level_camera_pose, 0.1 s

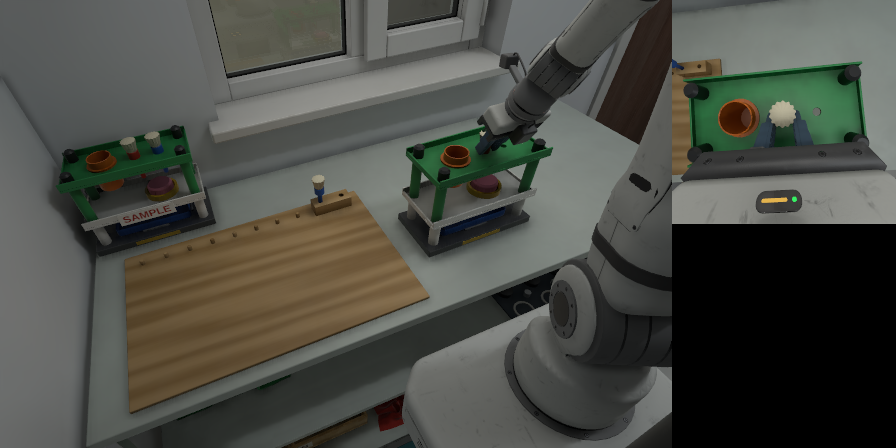R 286 463 701, -17 88 43, 93 0 37, 23. Base. Camera 674, -3 69 72, 100 5 0
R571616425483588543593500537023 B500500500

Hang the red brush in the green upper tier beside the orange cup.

R571617425483588543593500537013
